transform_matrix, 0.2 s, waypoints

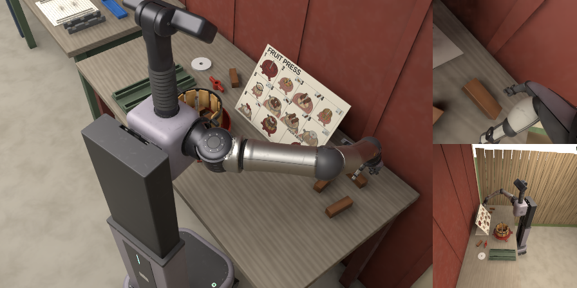R 508 -466 60, -20 8 -98, 91 -36 -21, 81, tips 13 -10 103, 19 86 105, 5 88 105, -8 34 55. Base. Camera -487 -600 1245, 50 40 -77, 62 -78 0
matrix: 0.364 0.910 -0.197 0.508 0.931 -0.356 0.076 -0.466 -0.001 -0.211 -0.977 0.060; gripper: 0.081; thumb: 0.013 -0.010 0.103; index: 0.019 0.086 0.105; middle: 0.005 0.088 0.105; ring: -0.008 0.034 0.055
base: 0.000 0.000 0.000

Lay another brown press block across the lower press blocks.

matrix: 0.364 0.910 -0.197 0.508 0.931 -0.356 0.076 -0.466 -0.001 -0.211 -0.977 0.058; thumb: 0.013 -0.004 0.104; index: 0.020 0.085 0.105; middle: 0.005 0.085 0.105
